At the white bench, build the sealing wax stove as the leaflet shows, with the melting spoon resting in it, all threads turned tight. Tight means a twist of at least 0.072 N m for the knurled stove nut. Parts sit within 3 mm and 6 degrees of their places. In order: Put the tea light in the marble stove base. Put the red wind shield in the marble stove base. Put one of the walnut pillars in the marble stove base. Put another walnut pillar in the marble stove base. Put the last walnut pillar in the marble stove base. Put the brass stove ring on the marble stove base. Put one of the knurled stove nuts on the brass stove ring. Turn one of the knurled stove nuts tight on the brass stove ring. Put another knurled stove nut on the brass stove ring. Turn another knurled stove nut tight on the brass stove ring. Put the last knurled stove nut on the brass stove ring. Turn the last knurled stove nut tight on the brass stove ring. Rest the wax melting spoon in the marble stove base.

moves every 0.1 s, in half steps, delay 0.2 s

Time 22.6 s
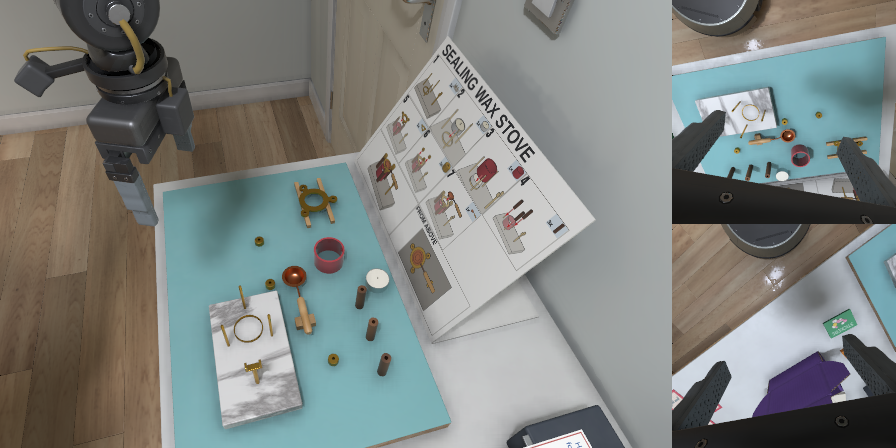C551 R472579221500600500513500599110e420487179 L456598342500600500513500599110e403505368

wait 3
L500500504497496499500
L500500507496494498500
L499500510495494496500
L500498512492492495500
L501500513490490495500
L500502514490488495500
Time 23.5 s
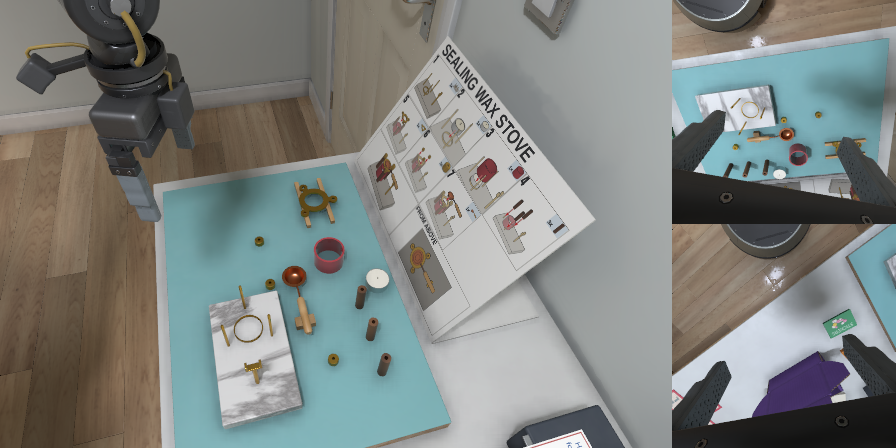C551 R472579221500600500513500599110e420487179 L456598344502600497509503600110e401507370

L500504514487486494500
L501504513484486493500
L503508512482486495500
L505510511481486493500e472556534
L509514506480488494500e476566537
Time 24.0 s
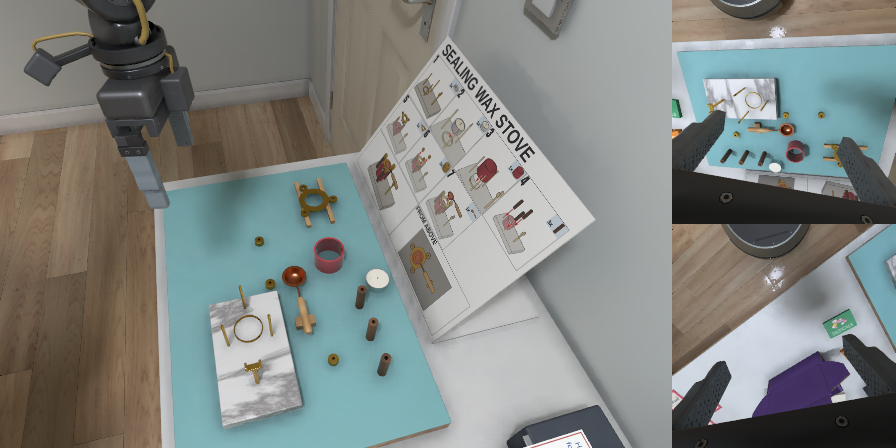C551 R472579221500600500513500599110e420487179 L456599348509598484497517599110e392517378

L513516501480488494500e484570534
L514520496478490495500e489572531
L517520489475490494500e492576529
L522520482473494495500e500580526
L527520476473496495500e511582521
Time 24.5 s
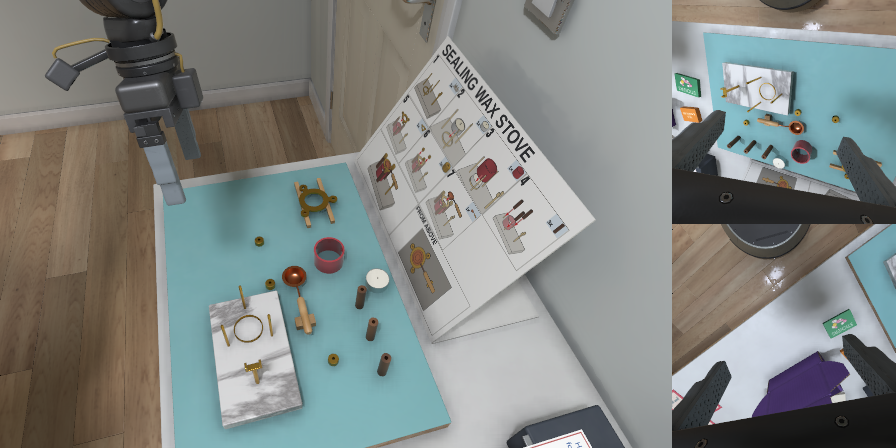C551 R472579221500600500513500599110e420487179 L459604348516593466489536593110e387535387

L532520468475498497500e522580517
L538516459475502497500e534576512
L543512452477504498500e548572505
L546508442477508498500e558568501
L555506430479512497500
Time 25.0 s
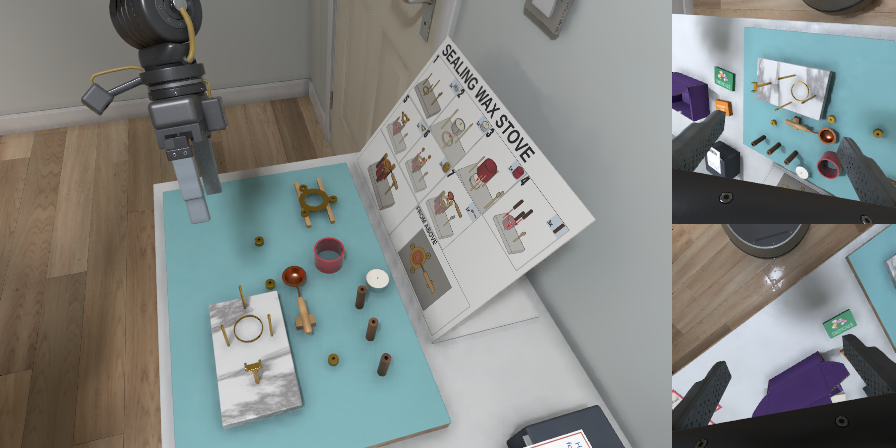C551 R472579221500600500513500599110e420487179 L468608339519582446490556582110e393555391

L567502411480518494500e592558485
Re503498501 L575498391483524492500e614546471
L581490373486530490500e629530457
L579478363494534487500e638506441
L571470361500534486500e633484430
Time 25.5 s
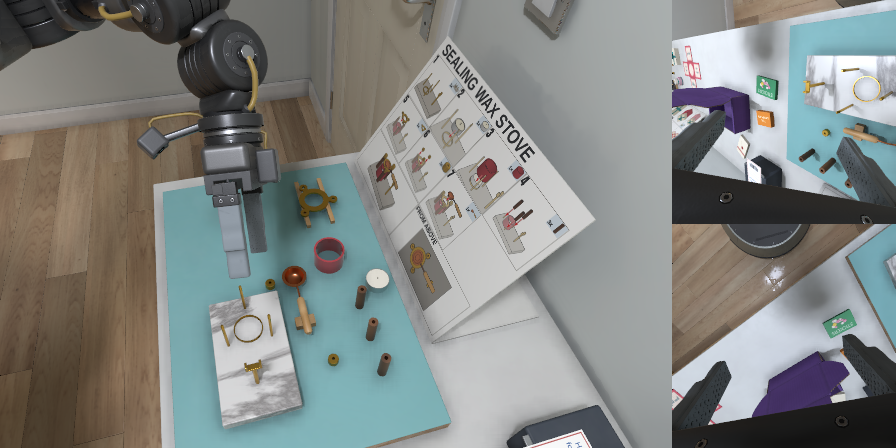C551 R472579221500600500513500599110e421487179 L483609319513572432504568573110e412567388

L563460361504534483500e627464420
L555456370508532483500e613446417
L546456381515528483500e599430409
L533468403523524488500e582416406
L523486438528516496500e558414416
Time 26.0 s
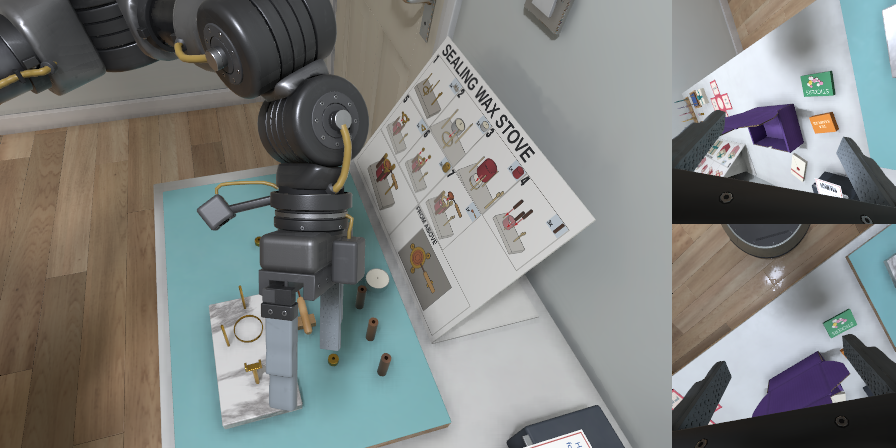C551 R472579221500600500513500599110e420487179 L500600284501573432534564569110e446561369

L517504478534508505500e538416426
L512512511534498509500e523422436
L512510530534492509500e512426445
L514502541533490507500e507430448
L516492544534488505500e503432448
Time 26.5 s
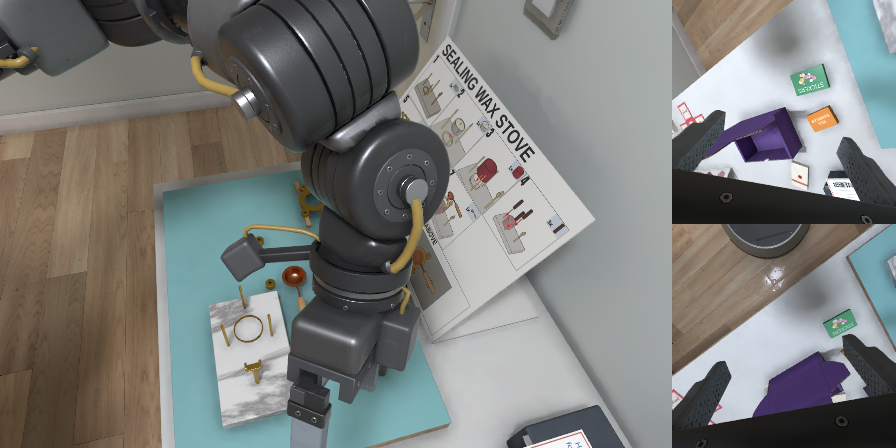C551 R472579221500600500513500599110e420487179 L506599276494588453540545580110e460540348

R499500498 L518484548533486503500e497434450
L518478550530486502500e492438453
L516472551526486500500e489444460
L515468550524486497500e486448464
L514466548522484498500e486452466
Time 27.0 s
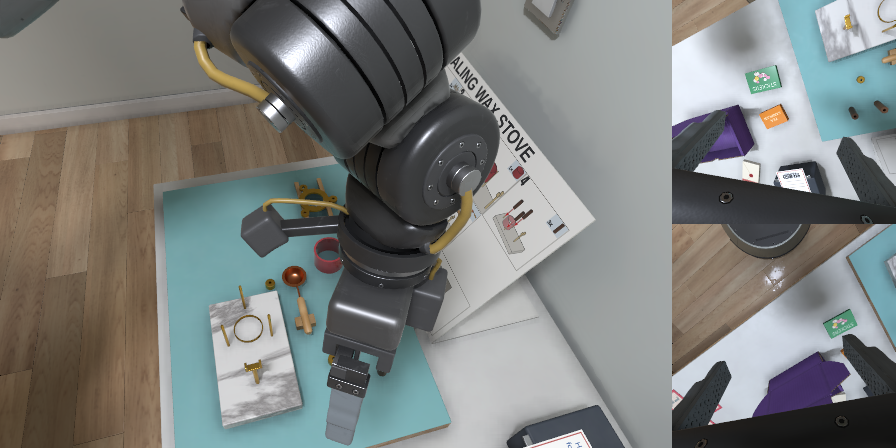C551 R472579221500600500513500599110e420487179 L510596288494597478529523593110e460523336

L512468542519486497500e488460470
L511468536517488497500e488466474
L508472531514490496500e487472480
L505474527512492497500e488476481
L504482521508494497500e491482486
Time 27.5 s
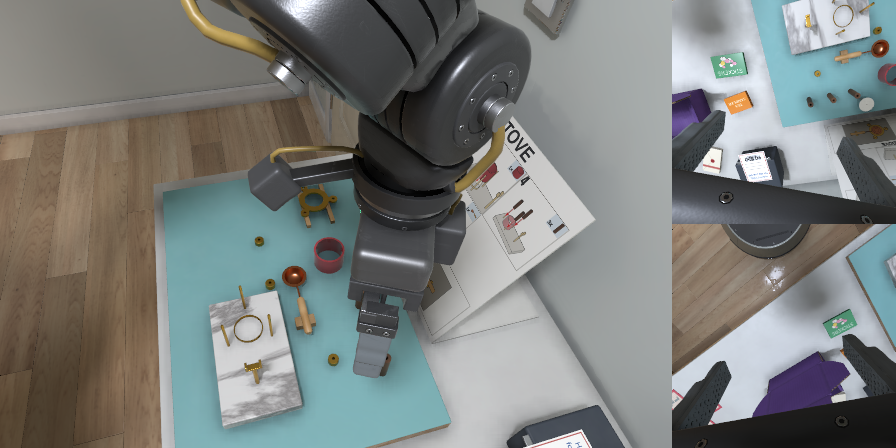C551 R472579221500600500513500599110e420487179 L513587299498600495517506598110e457512328

L503486512506496498500
L502494506
L501498502502498499500
hold
hold
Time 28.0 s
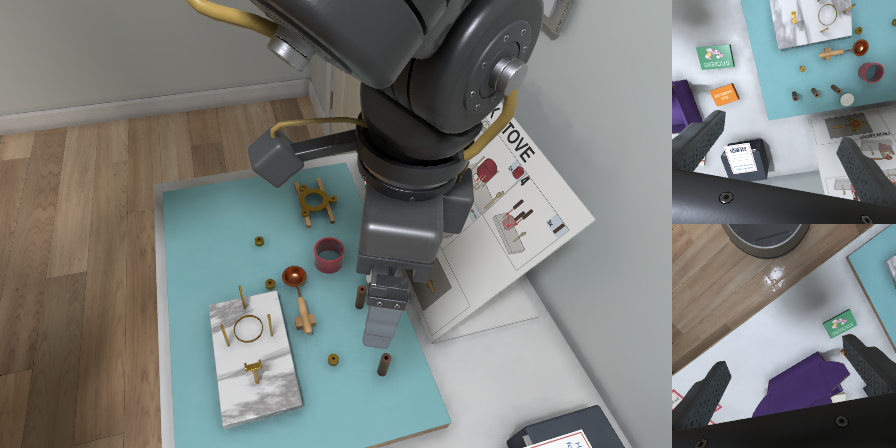C551 R472579221500600500513500599110e420487179 L514584303500600500513500599110e455508325

hold
B502500505
B509500519
R501500502 L499500503 B517501537
B524501551
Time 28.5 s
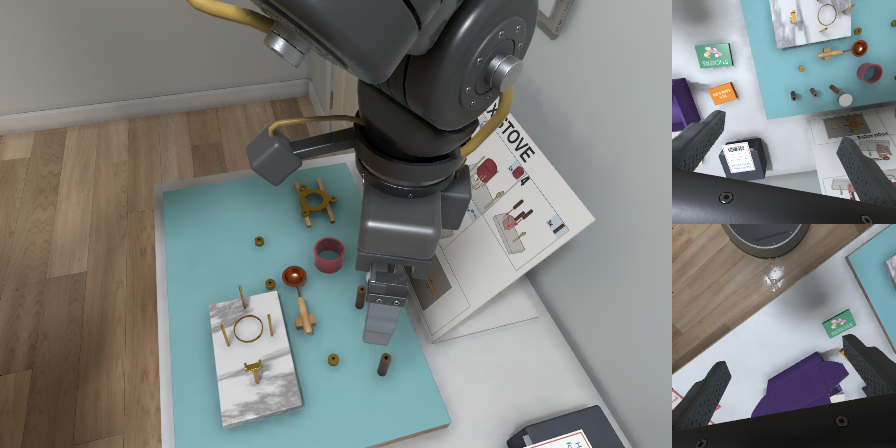C551 R473578223500600500511500599110e423487180 L513583306500600500511500599110e454508327

B527501555
R503502505 B525501553
B519501542
B512500525
R493496493
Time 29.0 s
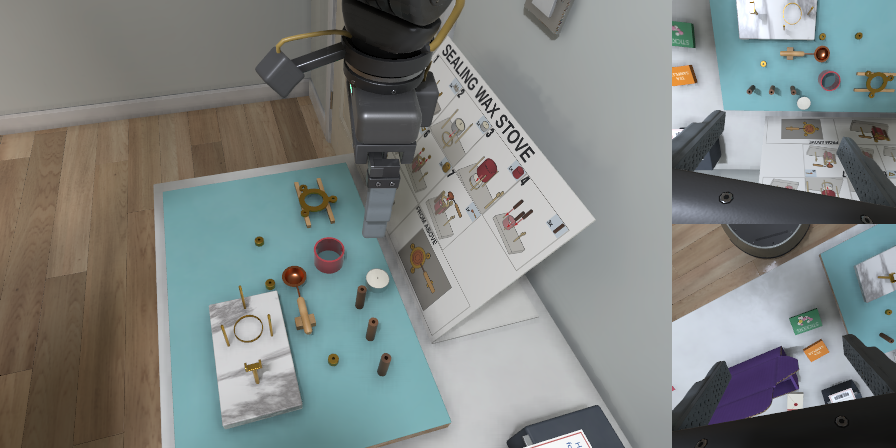C551 R486579244499600500493500600110e442487190 L511584332500600500493500600110e449508341

L497496492
hold
hold
hold
hold
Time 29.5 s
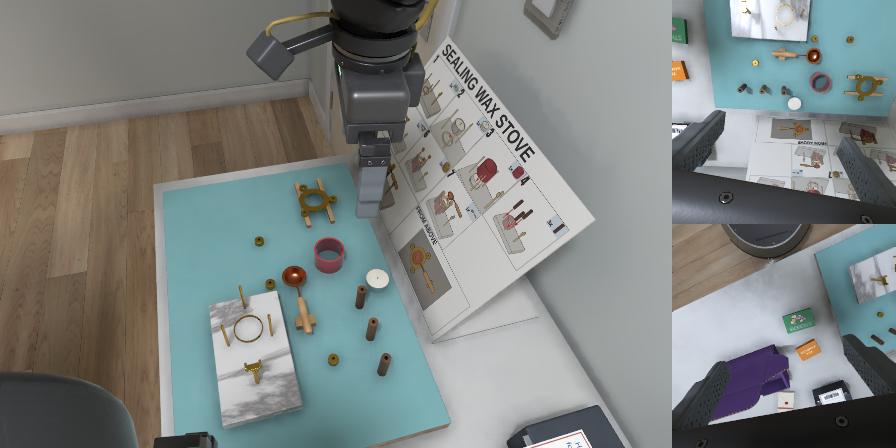C551 R487579246500600500490500600110e447487194 L510584335500600500490500600110e447508344

hold
hold
hold
hold
R500500500
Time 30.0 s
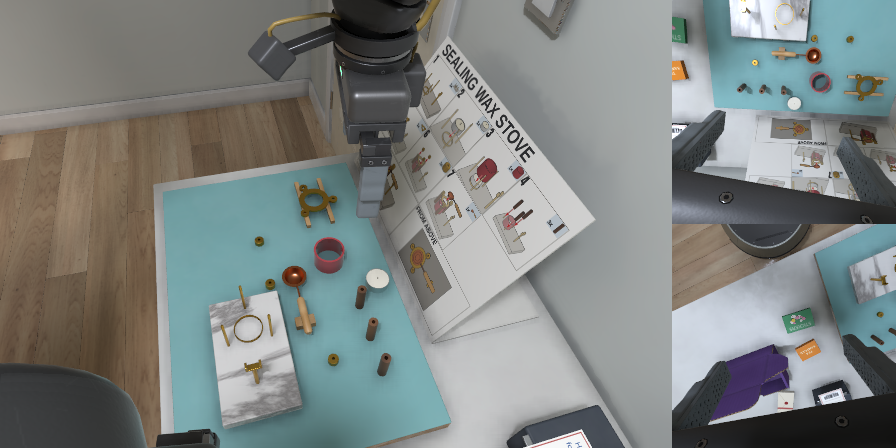C551 R487579246500600500490500600110e447487194 L510584335500600500490500600110e447508344

R500500493500502500500 L502508503500500500460
R500500481500506500500 L505522504500500500460
R502500461500512500500 L513546509500500500460
R504498439500520500500 L520574516500500500460
R504500420500526500500e511494427 L526594522500500500462
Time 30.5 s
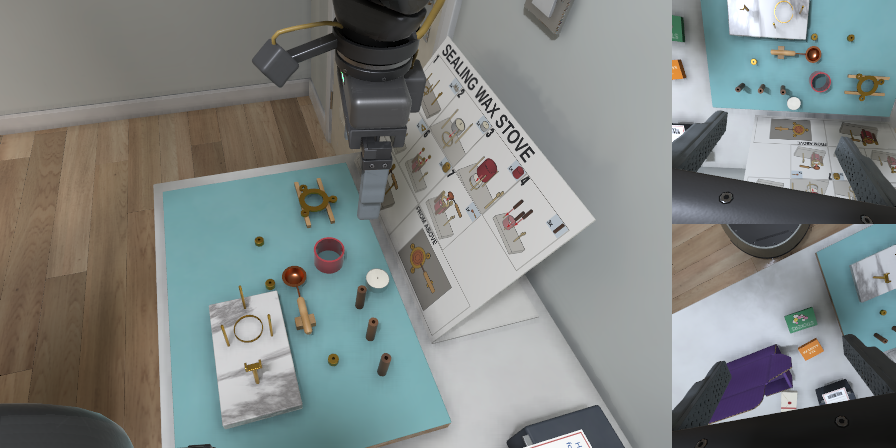C551 R487579242500600500495500600110e447486191 L511588336500600500490500600092e449511345

R505500407500530500500e520500407 L528604525
R504500405500530500500e520506407 L529606524e536580520
R504500412500530500500e517510414 L529608524e536592520
R501500433498524501500e516512431 L528610525e533590515
R499500453498516501500e514512451 L524612527e531590509
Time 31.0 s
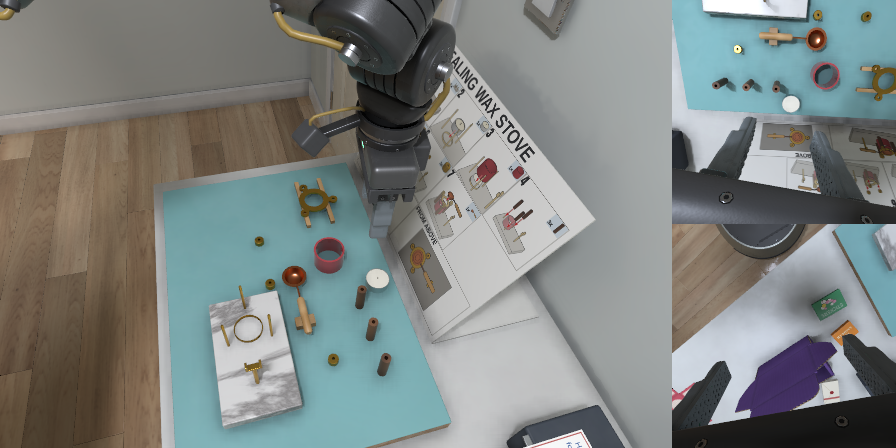C551 R488579222500600501517499599110e450486173 L517612342499600500490500600054e456524349

R500500474498508501500e506508472 L522610524e527586505
R501500490e501504490 L518602517e522586501
L512586511
R500498500499500498500 L506560506
L501534502
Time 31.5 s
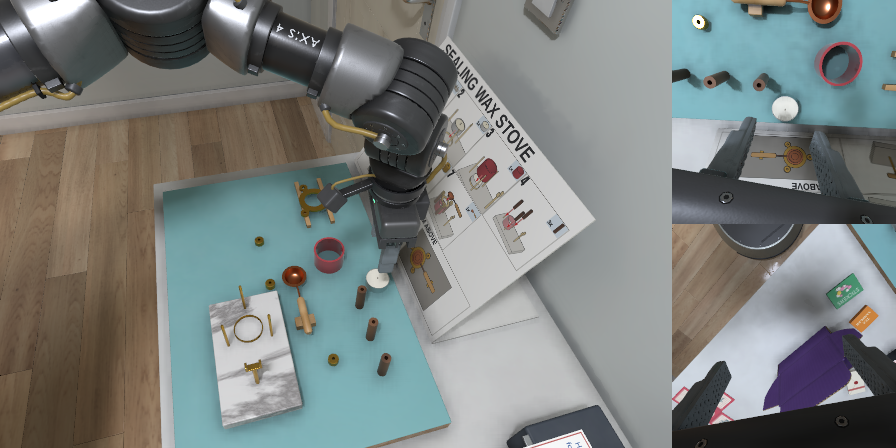C551 R489579214500600500527500596110e452488162 L523639347499600500490500600054e464547350

L500512500
hold
hold
hold
L502516499
L502534499
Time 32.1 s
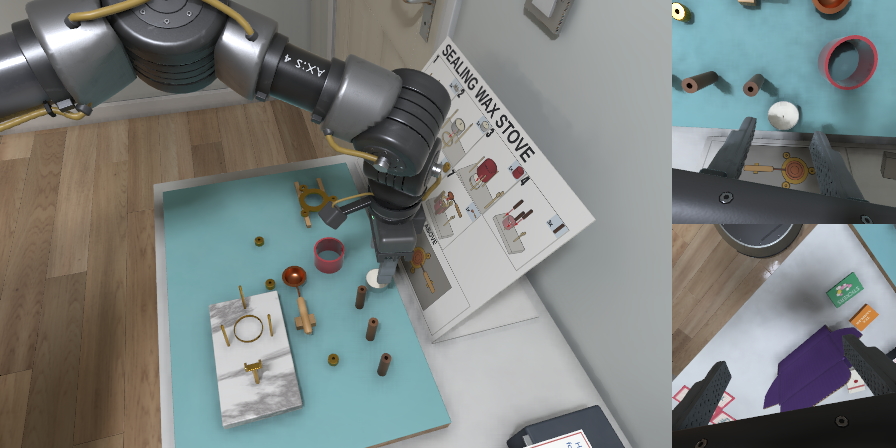C551 R489579214500600500527500596110e452488162 L523645348500600500490500600054e465554350

L501552497
L501558497e506552498
L500548500e503542498
L498530501
L500512500
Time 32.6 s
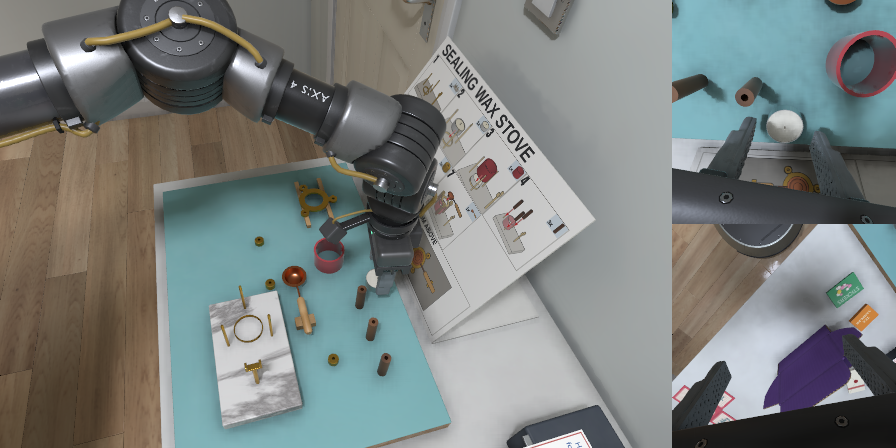C551 R489579214500600500527500596110e452488162 L524656347500600500490500600054e467563349

hold
hold
L500500500500500500479
L500500500
hold
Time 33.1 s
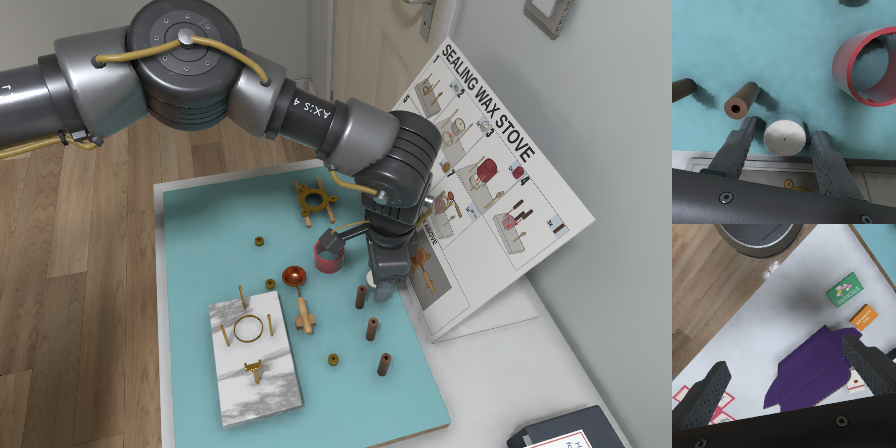C551 R489579214500600500527500596110e452488162 L524659347500600500490500600054e467564349

hold
hold
hold
L500496500
L500482500500502500500
L497464499500504500500
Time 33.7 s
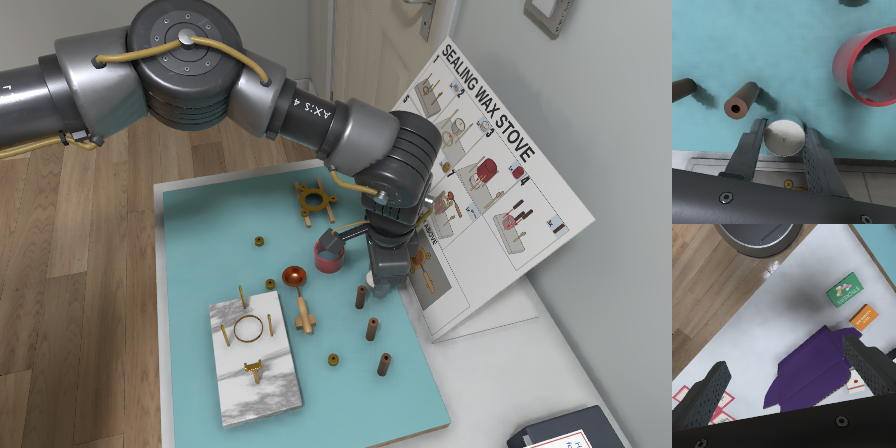C551 R489579214500600500527500596110e452488162 L524658347500600500490500600037e467564349

L491438496500508500500
L480416491500512500500
L462406481498514501500
L442412472498516501500e458430543
L423430464498516501500
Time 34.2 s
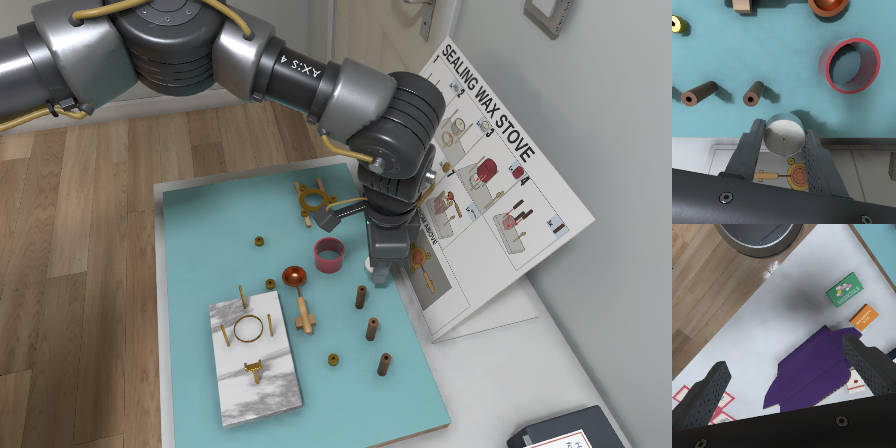C551 R489579214500600500527500596110e452488162 L521644346501600500497500600037e464556352

L407452457499516503500
L399474453499516503500
L398490451501516502500e455472538
L395500450498516501500e462472526
L397502449498516501500
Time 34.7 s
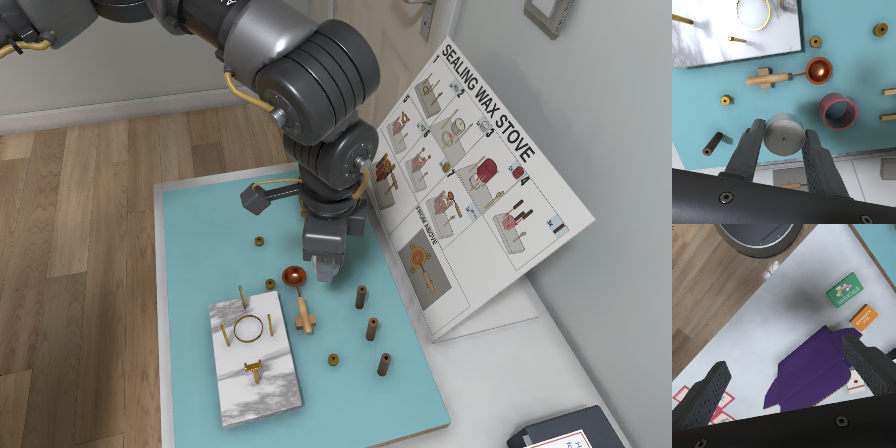C551 R489579214500600500527500596110e452488162 L497631335501600501513499599037e449542367

L405506454499514503500
L419510461499512503500
L446516475499508503500
L473520487
L491514494498502501500
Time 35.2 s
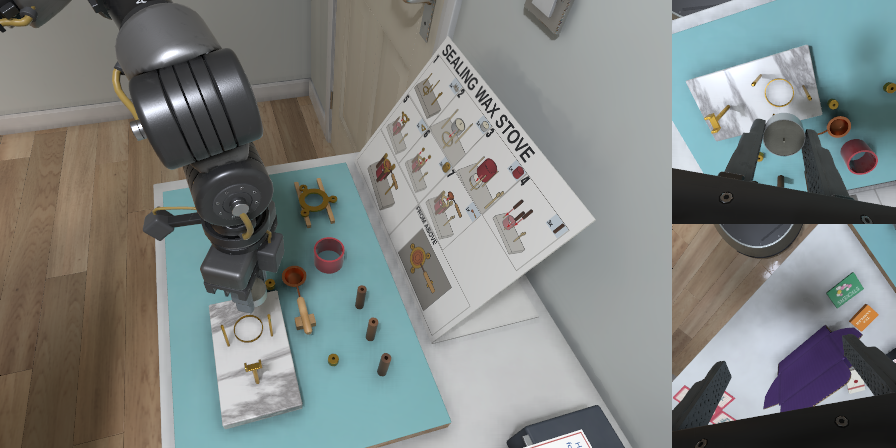C551 R489579214500600500527500596110e452488162 L477632325501600500524499597037e444541371

hold
hold
hold
L496514500503500501500
L494532502506500501500
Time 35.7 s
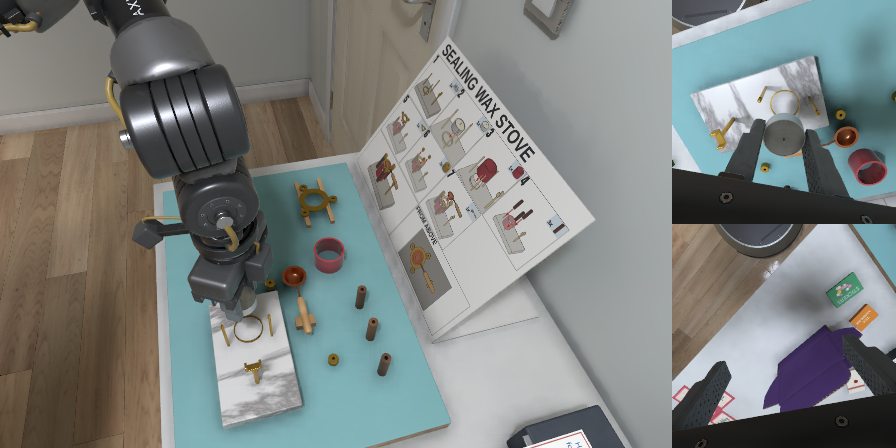C551 R489579214500600500527500596110e452488162 L475634324500600500525500597037e445542371

L497550502504500502500
L500558500e518528491
L500558500e516532492
L500550500
L500534500
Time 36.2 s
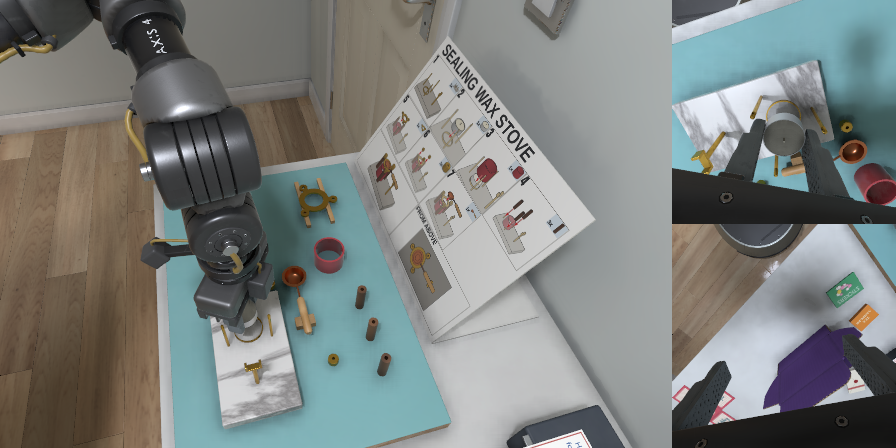C551 R489579214500600500527500596110e452488162 L474645324498600502525498597037e448547369

L498522501
L500514500
L500510500
L499506498
hold
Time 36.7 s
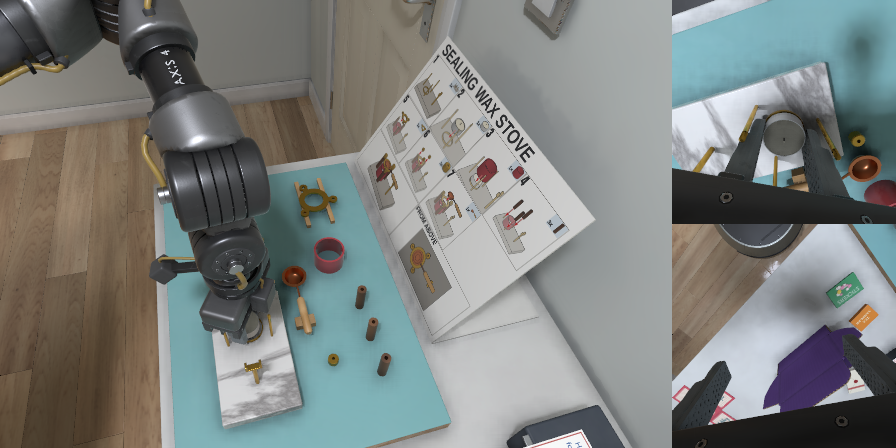C551 R489579214500600500527500596110e452488162 L474652324499600502525498597037e450553369

hold
L500500500500500500510
L500500500500500500509
hold
hold
L500498500
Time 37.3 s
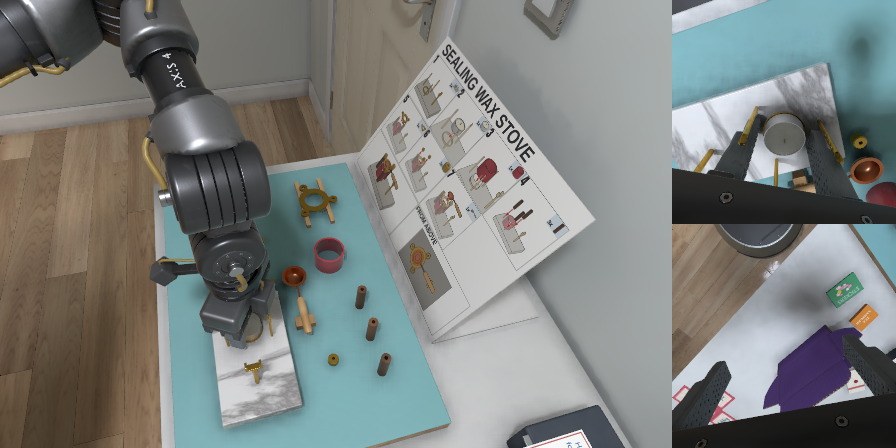C551 R489579214500600500527500596110e452488162 L474653324499600502525499597046e450553369

L500484500
L500468500
L500448500
L501436502
L509442511
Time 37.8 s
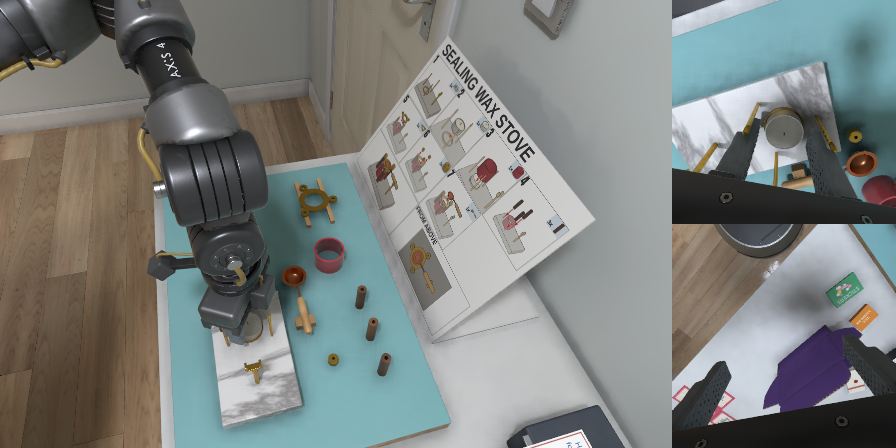C551 R489579214500600500527500596110e452488162 L474649324499600502525499597046e449552369

L522458527500500500520
L543474549e482482509
L559484567e485488510
L568492578e491498508
R500500500 L571498583499500498500e496504505
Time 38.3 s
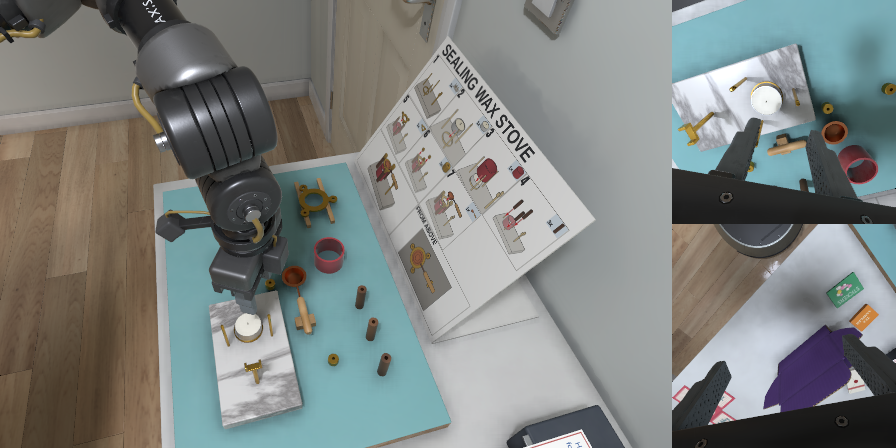C551 R489579214500600500527500596110e452488162 L480637331499600502525499597053e445544372

L569506584e505506497
L567512580499500498500
L561524570
L551536558
L532542536
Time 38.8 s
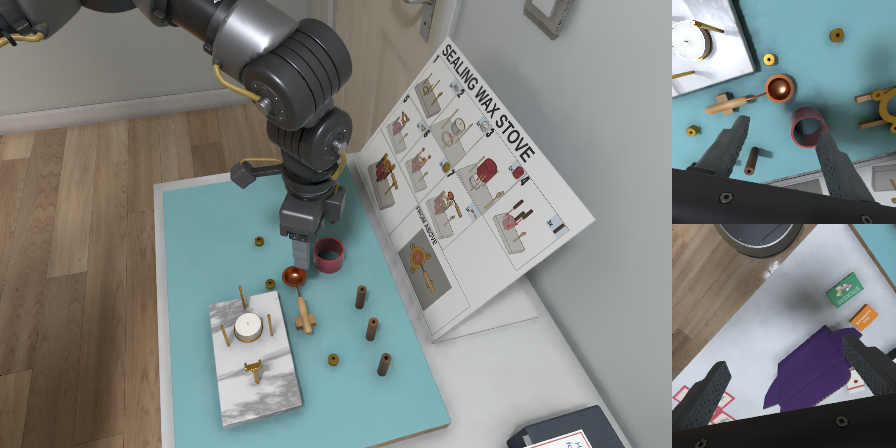C551 R489579214500600500527500596110e452488162 L499639353499600500525501597066e446546371

L514536515
L504520502
hold
hold
hold
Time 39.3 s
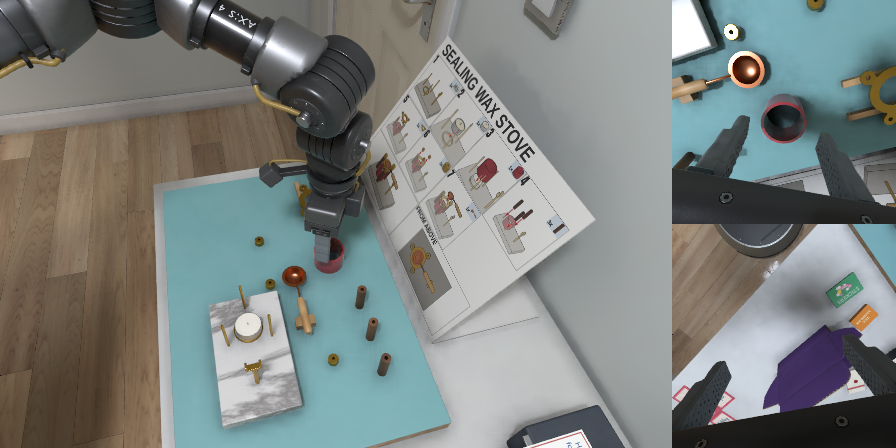C551 R489579214500600500527500596110e452488162 L504646358500600500525500597066e449551369

hold
L500514500
L502528499e502530503
L500540500
L501544502
L502536499
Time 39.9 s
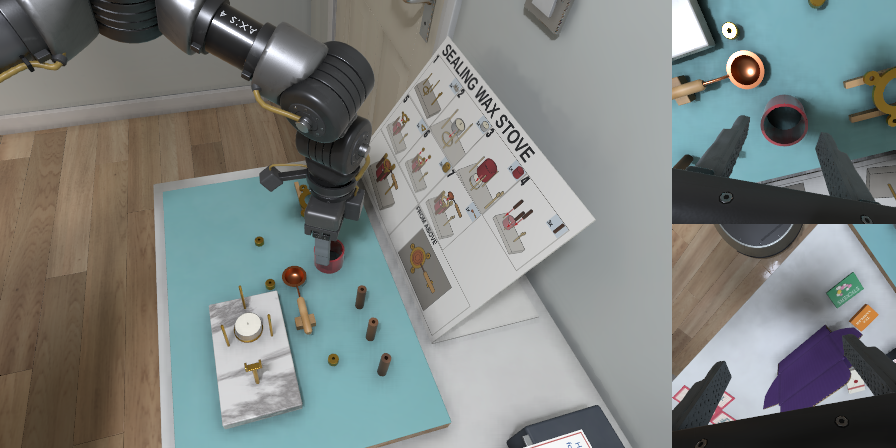C551 R489579214500600500527500596110e452488162 L504648358500600500525500597066e449553370

L499522498
hold
L500502500
hold
L500500500500500500479
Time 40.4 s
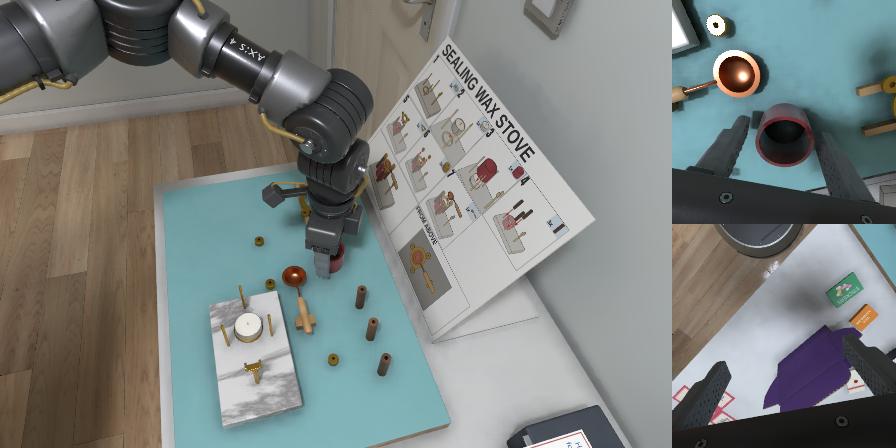C551 R489579214500600500527500596110e452488162 L504656358500600500525500597066e450559369

hold
hold
hold
hold
hold
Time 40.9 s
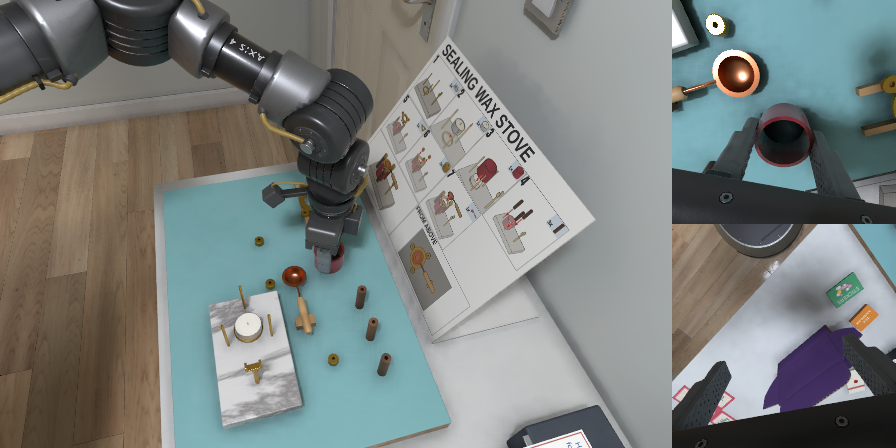C551 R489579214500600500527500596110e452488162 L504656358500600500525500597049e450559369

L500490500
L500474500
L497446495
L491420489
L480404475e478440509
L464404459
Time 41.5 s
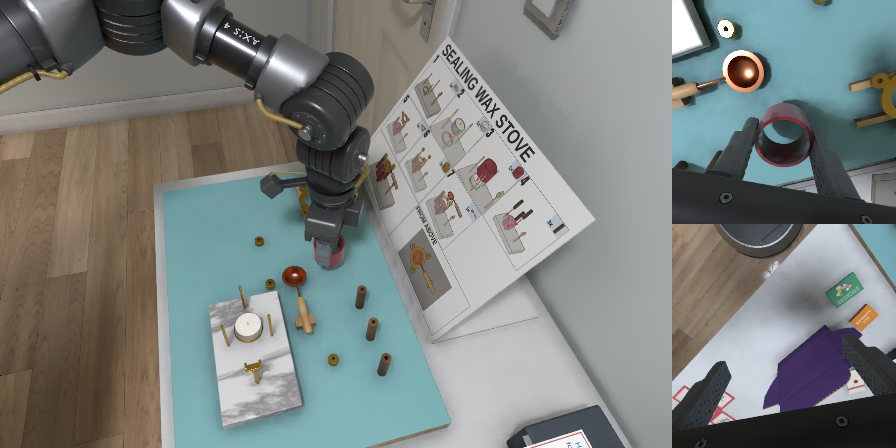C551 R489579214500600500527500596110e452488162 L503648357500600500525500597049e449556370

L448424440
L436450425498500501500e473458510
L425474415e482462502
L422490410
L424500413
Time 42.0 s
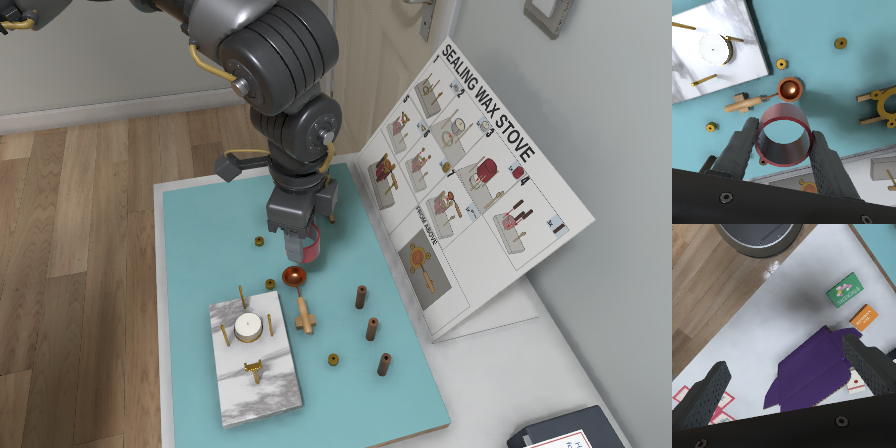C551 R489579214500600500527500596110e452488162 L490629342501600500525499597049e441541373

L431506421
L448514440
L469520463
L487518482
hold
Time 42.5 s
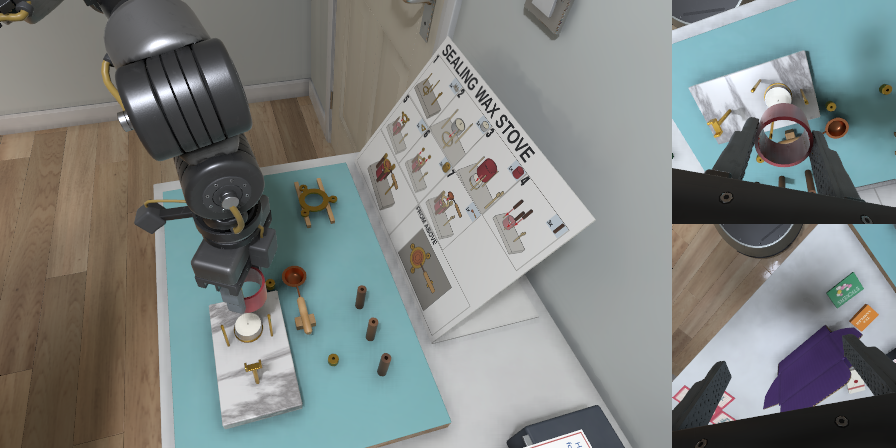C551 R489579214500600500527500596110e452488162 L475631325500600500525500597049e443541372

L499502498
hold
hold
L498514501
L498532501
L498550501
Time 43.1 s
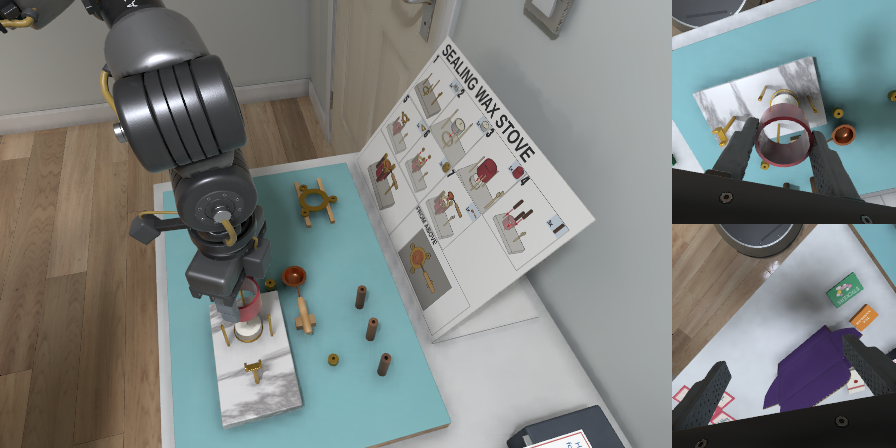C551 R489579214500600500527500596110e452488162 L475632324500600500525500597049e444541371

L500558500e516532495
L500558500e514530496
L499550498
L499536498
L500522500
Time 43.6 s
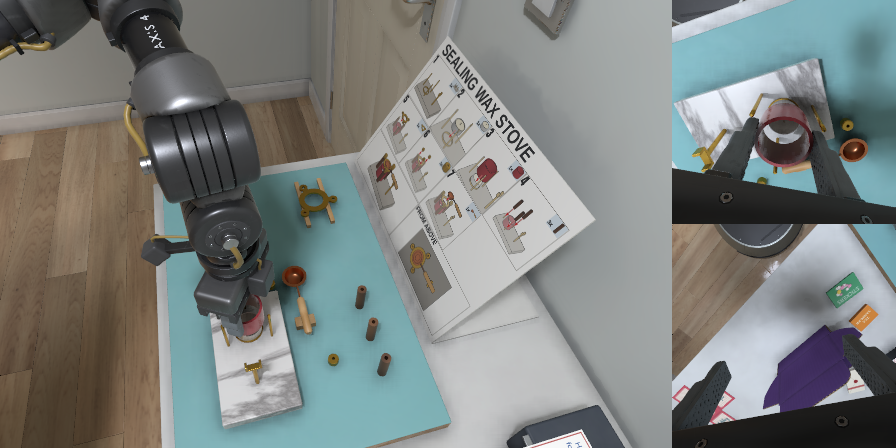C551 R489579214500600500527500596110e452488162 L475644324500600500525500597049e447548371

L500514500
L500510500
hold
hold
hold
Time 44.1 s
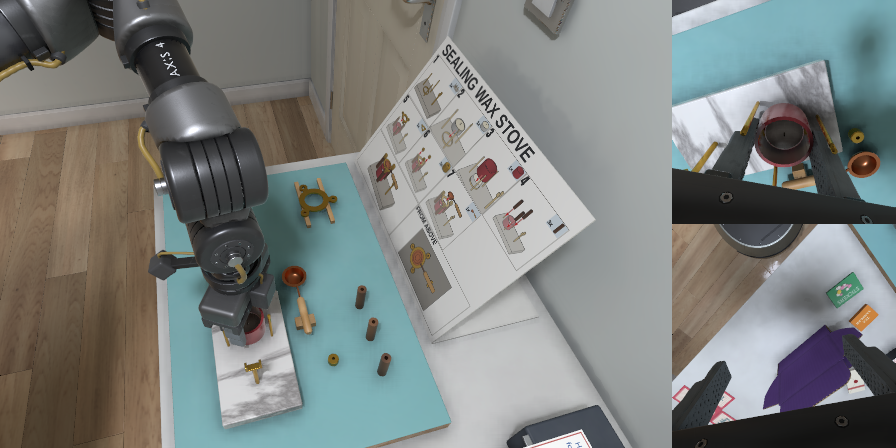C551 R489579214500600500527500596110e452488162 L475651324500600500525500597049e448553370

L500500500500500500510
L500500500500500500509
hold
hold
L499490498
L498474501
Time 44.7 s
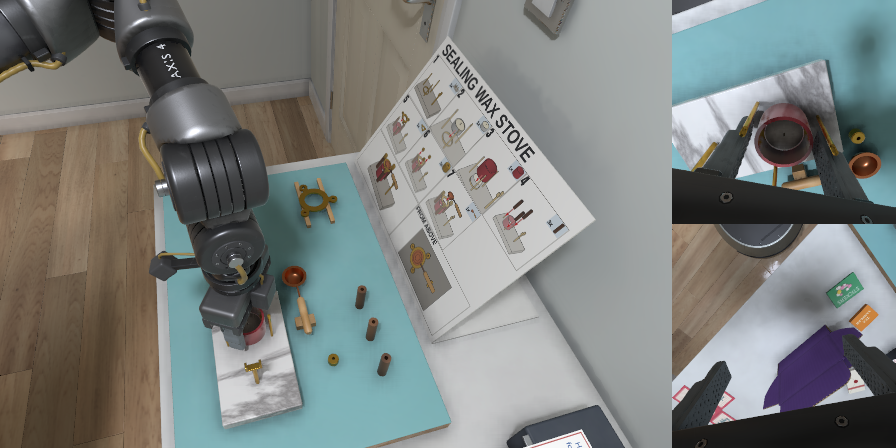C551 R489579214500600500527500596110e452488162 L475651324500600500525500597058e448553370

L500456500
L500442500
L518444505500500500472
L545458514
L576476523e514480481
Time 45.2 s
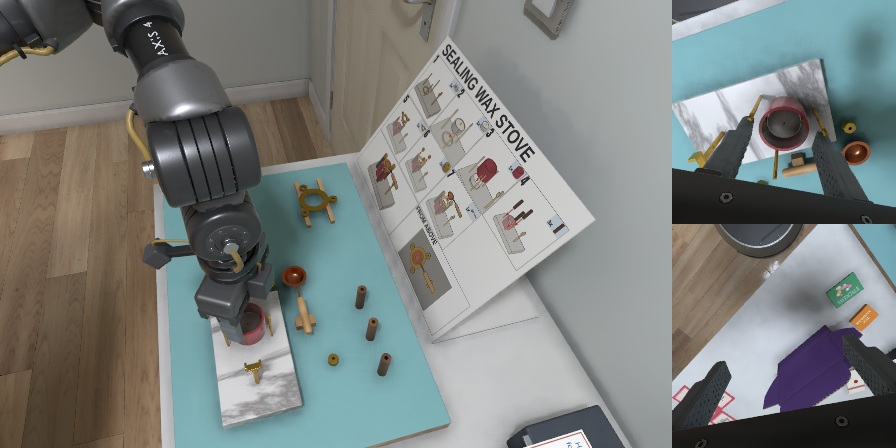C551 R489579214500600500527500596110e452488162 L475641324500600500525500597058e446546371

L599488530e531486466
L611496534
L611500534
L607508534
L599516532
